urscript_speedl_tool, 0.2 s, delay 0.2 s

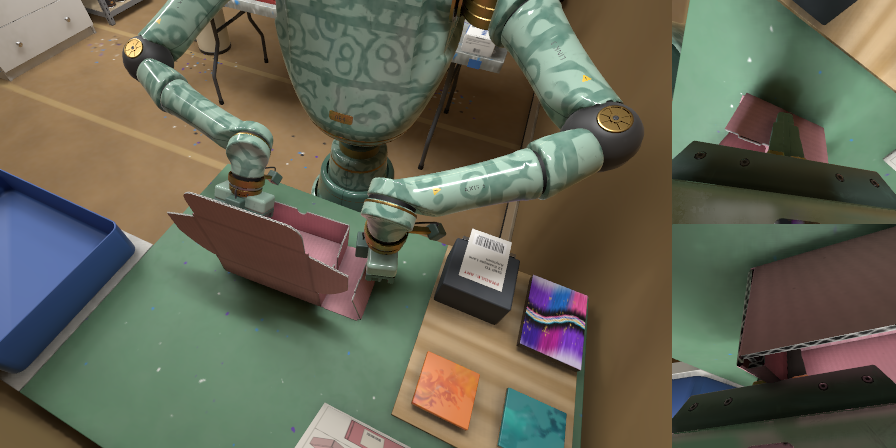R -196 633 405, -20 86 -47, 93 1 -38, 9. L 85 607 319, 0 100 -1, -13 -1 -99, 0. Base. Camera 1474, 1 81 58, 100 -1 0

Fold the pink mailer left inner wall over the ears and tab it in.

speedl(in_tool([0.000, 0.000, 0.000, 0.00, 0.00, 0.00]), a=5) # right
rq_move(239) # right
speedl(in_tool([-0.009, -0.005, 0.047, 0.00, 0.00, 0.00]), a=5) # left
rq_move(255) # left
set_base([0.000, 0.000, 0.00])
